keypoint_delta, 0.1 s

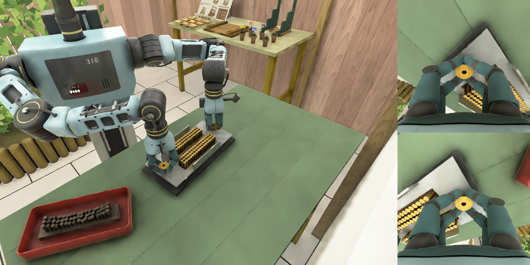R -124 526 472, 0 100 0, -94 0 -33, 3, tips 19 -9 131, 19 10 131, -19 9 131, -19 -9 131. L 38 528 665, 0 100 0, 12 1 -99, 0, tips 19 7 128, 19 -7 129, -19 -6 129, -19 8 129. Base. Camera 582, -2 64 77, 100 3 0

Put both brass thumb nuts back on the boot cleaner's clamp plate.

R500502499496499499505499502t500499500i500501500m500501500r500499500 L500500500500499500500499500t499493496i500514493m500513493r500486493 B500500500
